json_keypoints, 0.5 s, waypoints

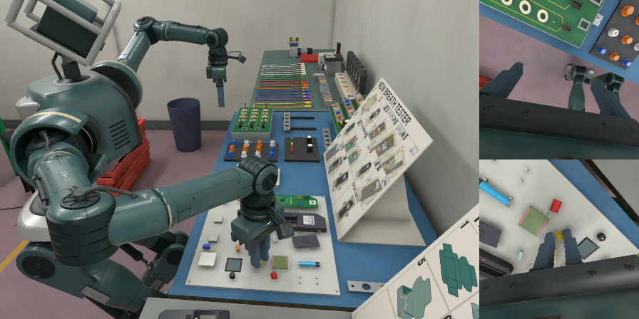R 453 -337 20, 0 0 -100, -74 -67 0, 16. L 388 342 146, 0 0 -100, 0 -100 0, 110. Base. Camera 404 -881 567, 3 87 -49, 100 -6 -5
{"right": {"points": [452.3, -336.4, 140.0, 466.2, -324.7, 20.0, 439.4, -348.7, 19.9]}, "left": {"points": [387.5, 342.5, 265.9, 387.7, 277.5, 145.9, 387.5, 407.5, 145.9]}, "base": [0.0, 0.0, 0.000]}

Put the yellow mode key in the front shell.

{"right": {"points": [452.1, -336.4, 137.8, 462.7, -327.6, 17.8, 442.7, -345.9, 17.7]}, "left": {"points": [387.0, 341.7, 265.8, 387.2, 276.7, 145.8, 387.0, 406.7, 145.8]}, "base": [-0.6, -0.2, 0.000]}
